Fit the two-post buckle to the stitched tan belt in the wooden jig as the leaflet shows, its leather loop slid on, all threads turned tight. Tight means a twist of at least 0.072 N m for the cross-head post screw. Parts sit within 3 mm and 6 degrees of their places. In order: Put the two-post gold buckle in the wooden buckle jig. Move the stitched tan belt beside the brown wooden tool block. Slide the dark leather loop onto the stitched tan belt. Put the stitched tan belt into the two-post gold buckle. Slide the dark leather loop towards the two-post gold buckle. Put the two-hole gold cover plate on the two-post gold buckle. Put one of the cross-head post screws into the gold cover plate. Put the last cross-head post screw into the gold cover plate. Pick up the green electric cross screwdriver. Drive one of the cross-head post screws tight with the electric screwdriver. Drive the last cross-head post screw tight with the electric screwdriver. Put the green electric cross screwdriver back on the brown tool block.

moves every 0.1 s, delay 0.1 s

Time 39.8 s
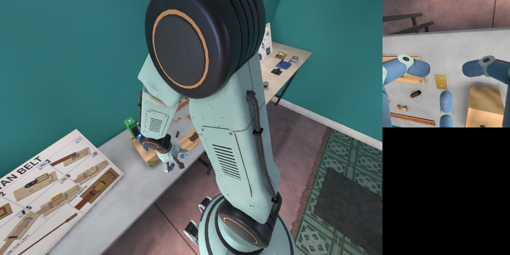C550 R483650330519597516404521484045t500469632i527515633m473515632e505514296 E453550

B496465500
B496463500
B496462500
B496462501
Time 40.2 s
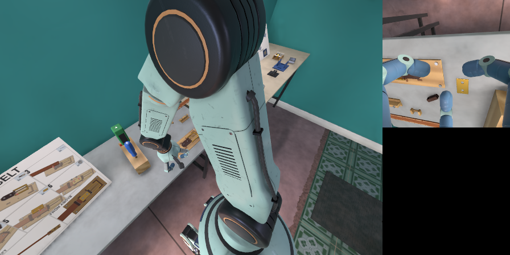C550 R483650330519597516404521484045t500469632i527515633m473515632e505514295 E453550

B496462501
B495462500
B495463500
B496464500
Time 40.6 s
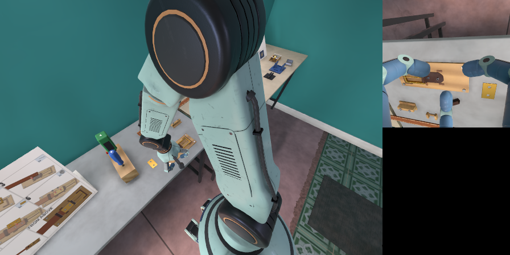C550 R483650330519597516404521484045t500469632i527515633m473515632e505514295 E453550

B496465500
B496467500
B496468500
B497471500
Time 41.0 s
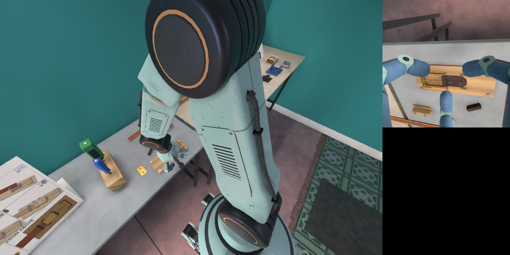C550 R483650330519597516404521484045t500469632i527515633m473515632e505514295 E453550

B497475500
B497478500
B498481500
B498485500
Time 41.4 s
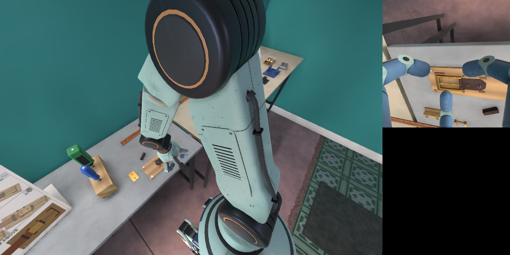C550 R482650330519597516404521484045t500469632i527515633m473515632e504514295 E453550

B499488500
B499492500
hold
hold
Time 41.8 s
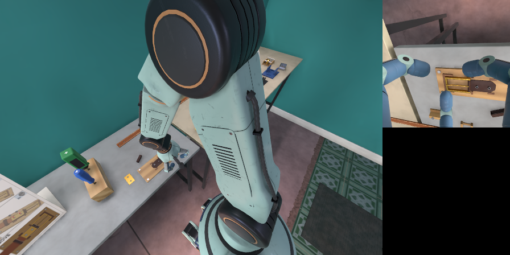C550 R482650330519597516404521484045t500469632i527515633m473515632e504514295 E453550

hold
hold
hold
hold
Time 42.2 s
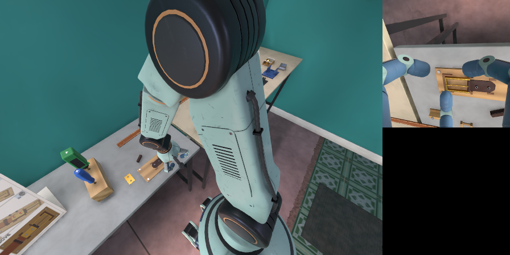C550 R483650330519597516404521484045t500469632i527515633m473515632e505514295 E453550

hold
R499493502
R497488507499498501500
R492490519498493503500
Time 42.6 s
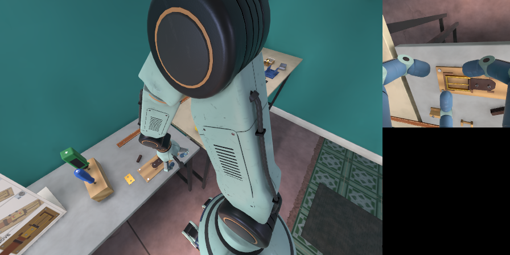C550 R482648331518597516404521482045t500469632i527515633m473515632e507513295 E453550

R486495531498488506500
R483501535498485509500
R484504534500483512500
R486505532503482512500
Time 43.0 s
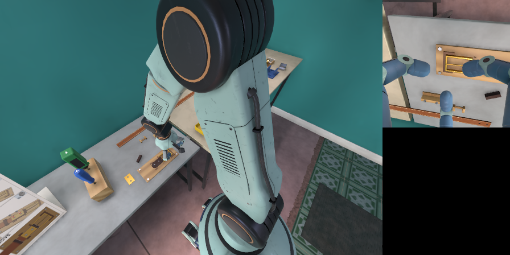C550 R474648347499599517409506459045t500469632i527515633m473515632e507514299 E453550

R486506531505482511500
R486507529507482509500
R487507528508482506500
R486507529508482503500
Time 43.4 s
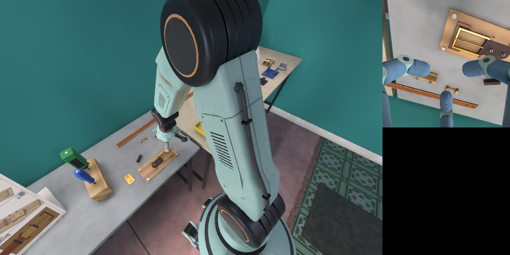C550 R469650359485596523421502439045t500469632i527515633m473515632e506517306 E453550

R484508532508480500500
R482509536508477497500
R481510539508476495500
R481511540507475493500
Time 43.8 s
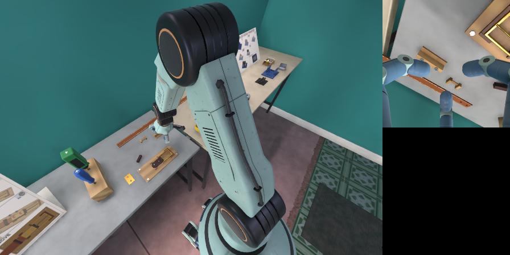C550 R461653375480594528445513417045t500469632i527515633m473515632e501524315 E453550

R480510539505475493500
R480510540500476493500
R481510540495477492500
R482510538490478493500
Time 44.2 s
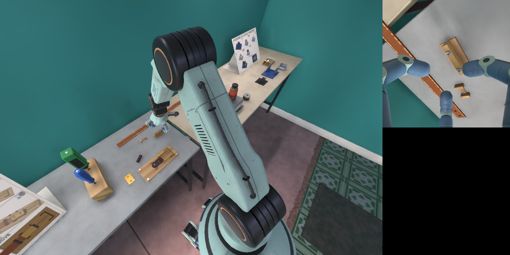C550 R453658392482596520480517403045t500469632i527515633m473515632e496536327 E453550

R483510536487480495500
R485510534486482498500
R485510532486483501500
R486509529488486502500
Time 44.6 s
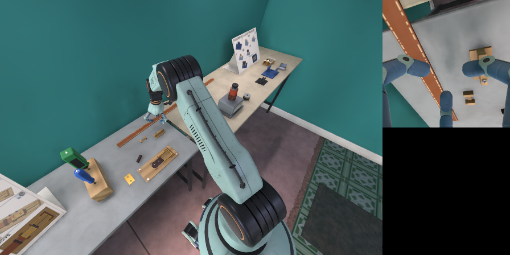C550 R446662406484599495509496401045t500469632i527515633m473515632e492559343 E453550

R488510526491489503500
R491510521495492503500
R493510515498494503500
R495509509
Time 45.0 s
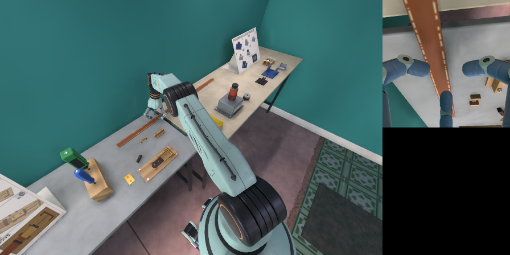C550 R442666414483597483523488404045t500469632i527515633m473515632e491583351 E453550

R498508504500499501500
hold
hold
R499500500
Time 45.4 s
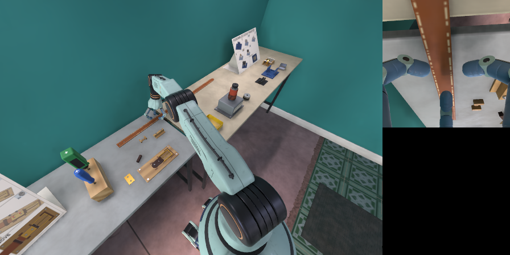C550 R441668416482597483525488404045t500469632i527515633m473515632e491588352 E453550

hold
hold
R499502500501499499500
R498504500
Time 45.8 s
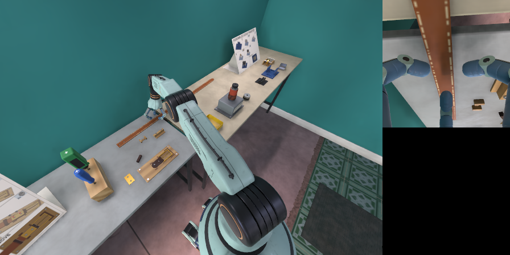C550 R441669416483597483525488404045t500469632i527515633m473515632e491588351 E453550

R497505500501499498500
R497504500502499498500
R497504500502498498500
R497504500502498499500
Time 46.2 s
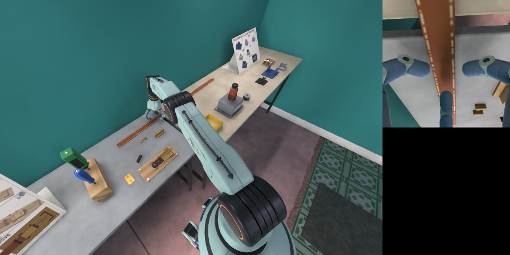C550 R439671416486598485527490404045t500469632i527515633m473515632e490590351 E453550

R497505500502498499500
R497504500502499498500
R497505499501499498500
R497504499501499499500
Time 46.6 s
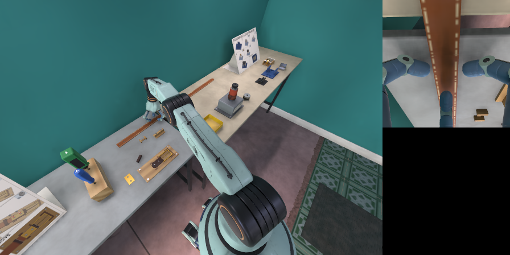C550 R438673415488598487528491405045t500469632i527515633m473515632e488592350 E453550

R499504500501499499500
R499504500501499499500
R499506500
R500505500
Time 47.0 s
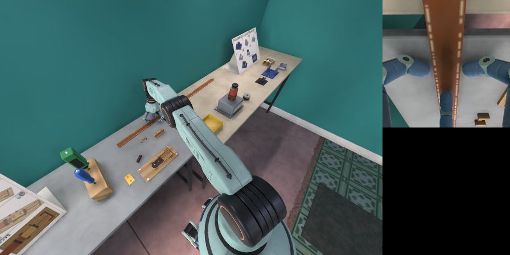C550 R438675415490599488530492405045t500469632i527515632m473515632e487594350 E453550

R500505500
R500500500
hold
hold
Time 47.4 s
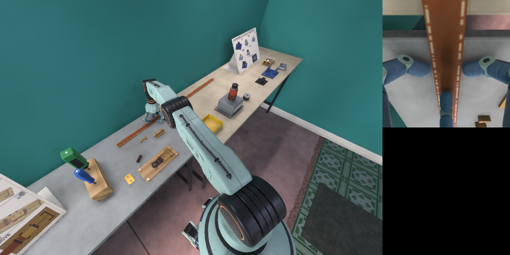C550 R438675415490599488529492405045t500469632i527516632m473515632e487594350 E453550

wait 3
Rt500505500i494496500m506497500
Rt500510500i490494500m510494500
R500501500t500506500
Rt500499500i500499500m504497500
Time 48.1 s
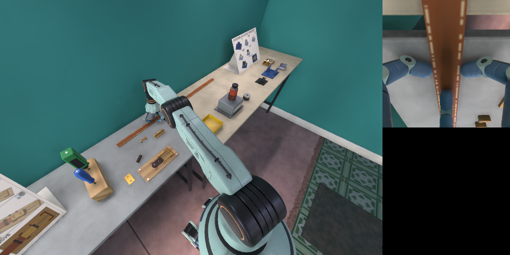C550 R438675416489599489529492405036t500473633i524514634m479512633e487594350 E453550

Rt500502498i496497497m501500499
Rt500505497i492495495m504498497
Rt500509496i488493494m508496495
Rt500510496i487492493m508495495
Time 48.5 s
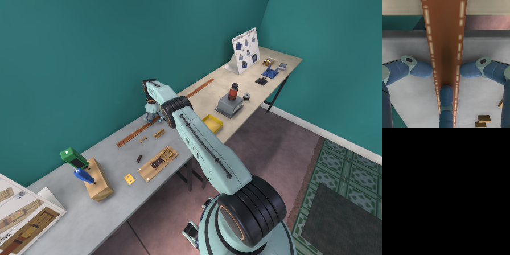C550 R438675416490599488530492405033t500473633i523514633m484510631e487594350 E453550

hold
Rt500508496i488490493
Ri489488493
hold
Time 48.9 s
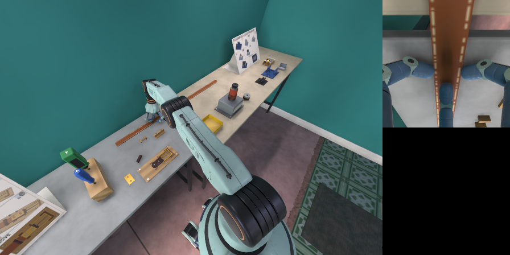C550 R438675415489599488530492405027t500474633i521517633m490505627e487594350 E453550

hold
hold
R499500500
R499493501i491487493e499491501
R498483502e498475503
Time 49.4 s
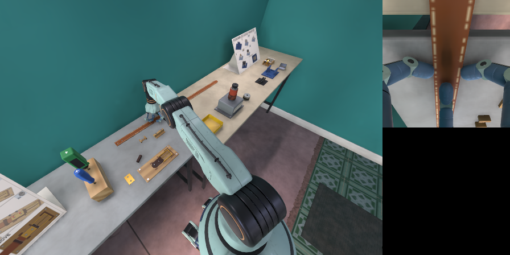C550 R437675416489599488530492405026t500474633i521516633m490505627e487595350 E453550

R497475504501500501500e496459505
R497476502e496456505
R500480500e496459505
R502487498e496464505
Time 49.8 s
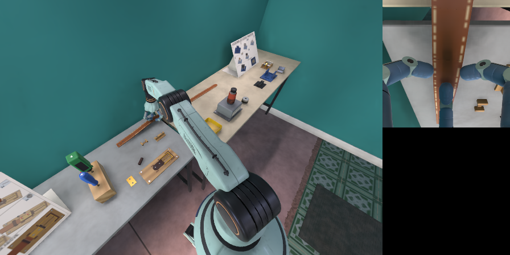C550 R436674417488599489530493405026t500474633i520516633m490505627e485586352 E453550

R504497497499500499500i492486493e497479504
R503505497
hold
hold
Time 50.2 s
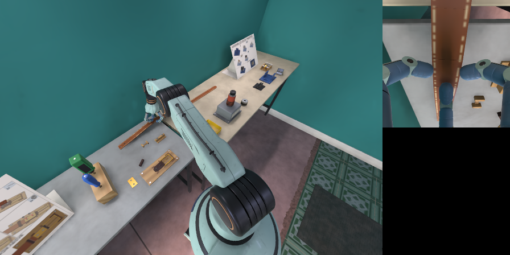C550 R437677416489599488530492405027t500473633i521516633m490505627e484584354 E453550

R500496500
hold
hold
Rt500509495i493486493
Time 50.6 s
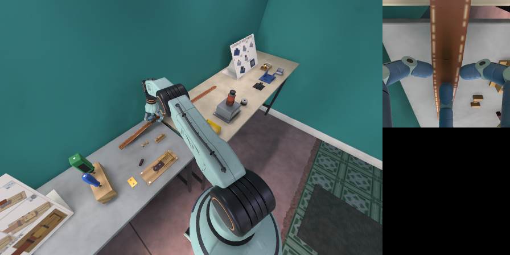C550 R437676416489599488530492405027t500473633i521515633m490505627e484583353 E453550

R500498500
R499495499500502500500
R498489498
R496480496
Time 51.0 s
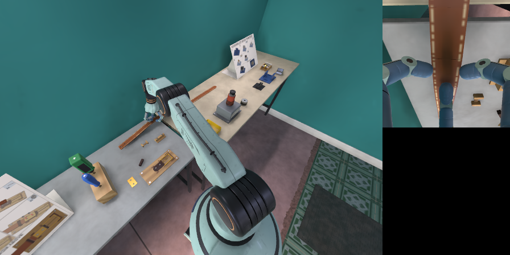C550 R436673415489599488528492404027t500473633i521515633m490505627e484581353 E453550

R495470494
R494461491499499500500
R493455489499498501500
R492451487
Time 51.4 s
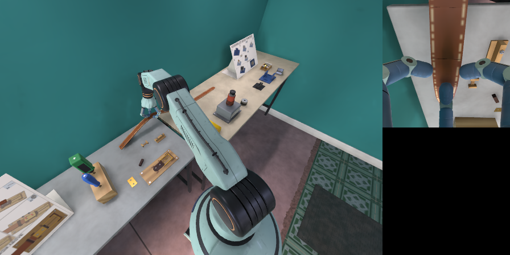C550 R434659412488599488529492405027t500473633i521515633m490505627e484570350 E453550

R492450484
R493451482500499500500
R494452480500498499500
R494452478500497499500
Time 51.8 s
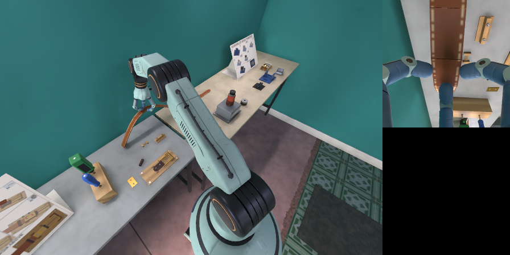C550 R431637404489599488531492405027t500473633i522515633m490505627e485554342 E453550

R495454476501497499500i493486493
R496455475502497498500
R496454473503497496500
R497455472504497495500
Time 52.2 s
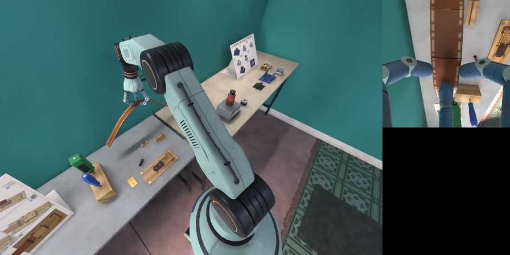C550 R429618393492599491535494406027t500473633i522514633m490505627e486540332 E453550

R498456471506496495500
R499457470507495494500
R499457470509495493500
R499457471510495493500
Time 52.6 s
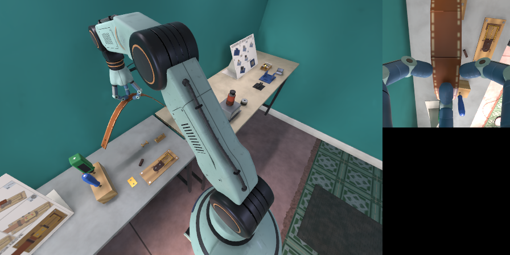C550 R429599381501600502541502409027t500473633i522514633m490505627e488527318 E453550

R500458471511495492500
R501458472513495491500
R501457474514494491500t500510494m499501501
R502458478515494490500
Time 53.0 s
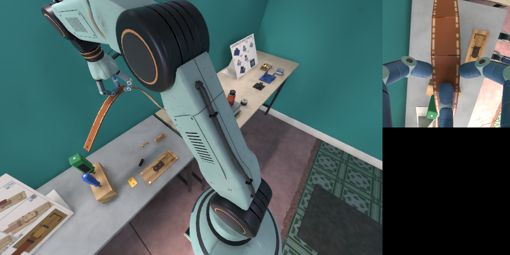C550 R430580369511597522549514414027t500473633i523514633m491505627e492519304 E453550

R503458484516494490500
R505458495517494491500
R509459506517494491500
R514463519515495492500
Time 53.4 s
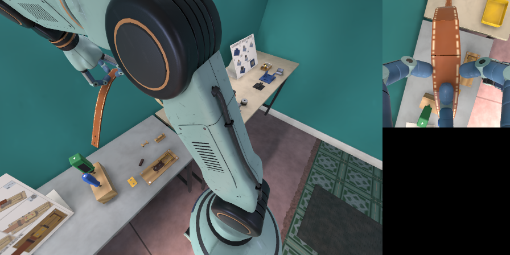C550 R433562367521586546559526424028t500473633i523514634m490506627e494515296 E453550

R517467529513496493500
R518470535511496494500
R518471535511496495500
R518471530510497496500
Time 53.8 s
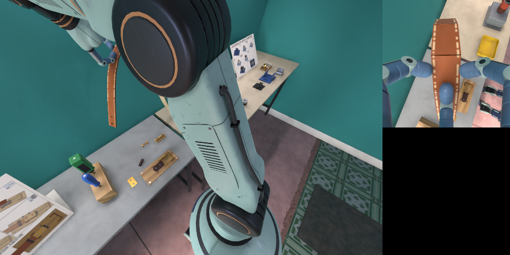C550 R441548381525575561566533433028t500473633i523514634m490506627e497514297 E453550

R515470523509497497500
R511470514508498497500
R508469507507498497500
R505472502505499498500
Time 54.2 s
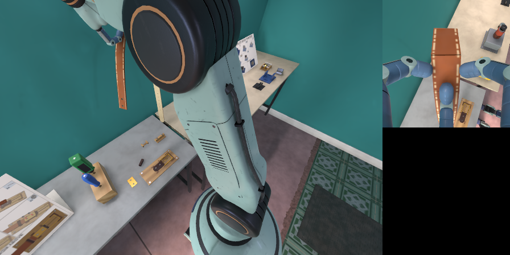C550 R446534389526566570570538439028t500473633i523514634m491506627e499513297 E453550

R503476500504499499500
R501482499
R500486499502500499500
R500491500501500499500
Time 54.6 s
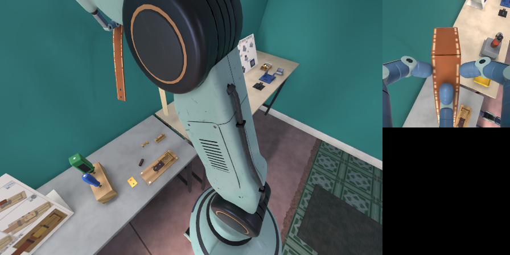C550 R447526388526564573571539441028t500473633i523514634m491506627e498513297 E453550

R499494500
Ri493487493m499499500
hold
R500500500501500500500
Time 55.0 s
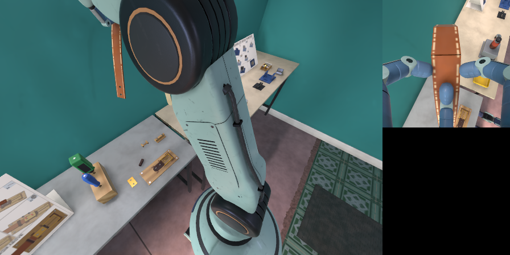C550 R447524388526563573571539441027t500473633i523514634m491505626e498514298 E453550

hold
hold
hold
hold
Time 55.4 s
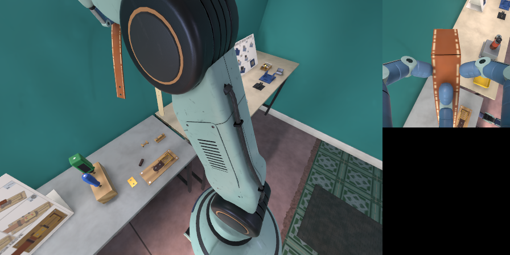C550 R447524389526563573571539441027t500473633i523514634m490505626e498514297 E453550

hold
hold
B500501500
B500504500
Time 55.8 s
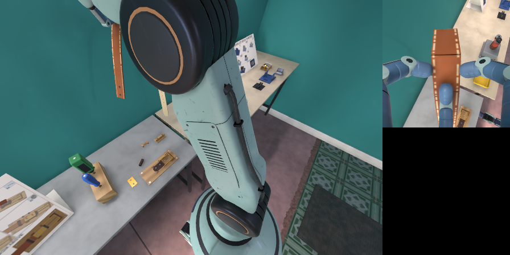C550 R447524388526563573571539441027t500473633i523514634m490505626e498514297 E453550

R500499499 B500508500
B501513500
Rm498500501 B501518500
B501522500
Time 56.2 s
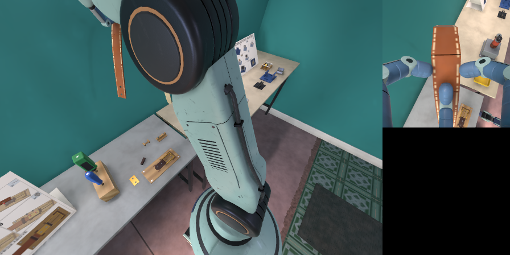C550 R447524388526563573571539441027t500473633i523514634m490505626e498514297 E453550

B501525500
B502528500
B502531500
B502533500
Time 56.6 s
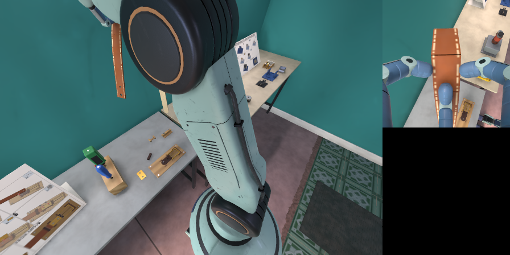C550 R447524388526563573571539441028t500473633i523514634m490505626e498514297 E453550

B502535500
B502537500
B502537500
B502537500
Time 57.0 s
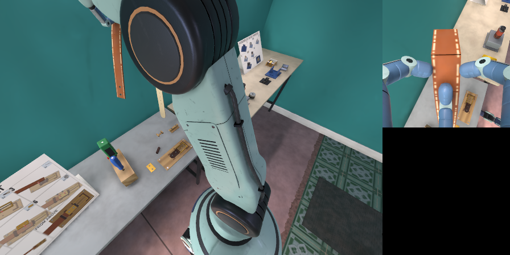C550 R447524388526563573571539441028t500473633i523514634m490505626e498514297 E453550

B502537500
R501500501 B502537500
B502535500
B501532500
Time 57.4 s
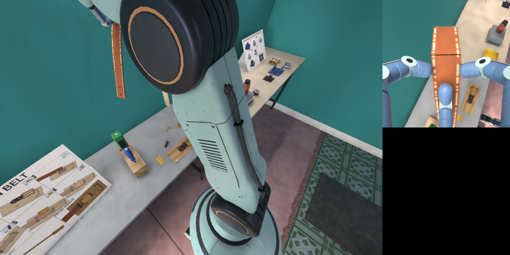C550 R447524388526563573571539441028t500473633i523514634m490505626e499514298 E453550

B501529500
B501526500
B501523500
B501519500
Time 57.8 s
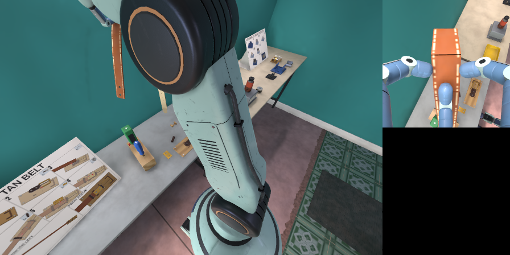C550 R447524388526563573571539441028t500473633i523514634m490505626e498514297 E453550

B501514500
B501510500
B501506500
Rm498501502
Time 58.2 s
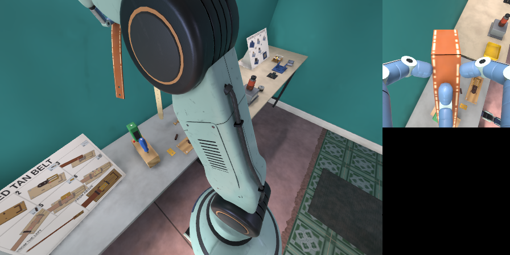C550 R447524388526563573571539441028t500473633i523514634m490505626e498514297 E453550

hold
hold
hold
hold
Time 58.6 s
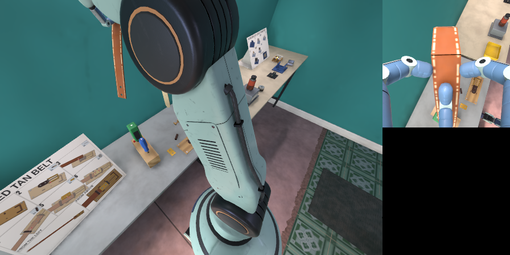C550 R447524388526563573571539441028t500473633i523514634m490505627e498514297 E453550

hold
R501500499
R503501497
R506502493499501500500
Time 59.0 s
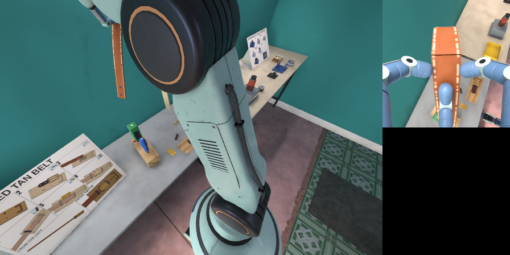C550 R447525388526563573571539441028t500473633i523514634m490505627e499513297 E453550

R508502490498502501500
R511503486498502501500
R515503483497503501500
R519503481495504502500
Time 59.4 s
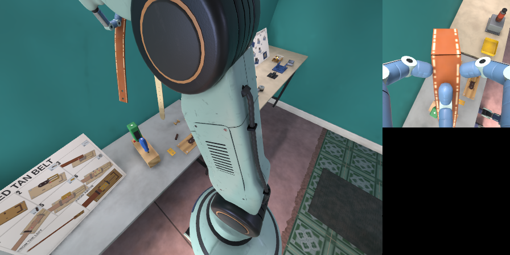C550 R452526382527566570568538438028t500473633i523514634m490505627e504510293 E453550

R523503480494505503500
R527502479493508503500
R531500478490510504500
R533498478488512506500
